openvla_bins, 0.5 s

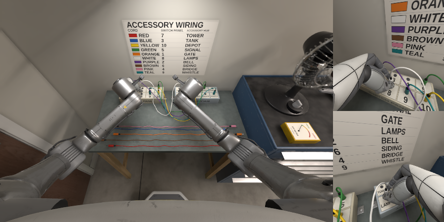R 88 -128 840, -39 25 89, 62 -64 45, 1, tips 16 38 135, 17 61 136, 7 48 68, -11 47 60. L -158 -127 839, 40 25 88, 62 64 -46, 0, tips 17 -39 134, 18 -63 136, 7 -49 68, -11 -46 61. Base. Head 0 54. Camera 703, 0 -58 -81

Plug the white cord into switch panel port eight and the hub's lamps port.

127 128 128 128 127 129 1 128 128 128 128 128 128 128 128 128 128 128 128 129 128 128 128 128 128 0 128 128 128 128 128 128 128 128 128 128 128 128 128 128 128 128 128
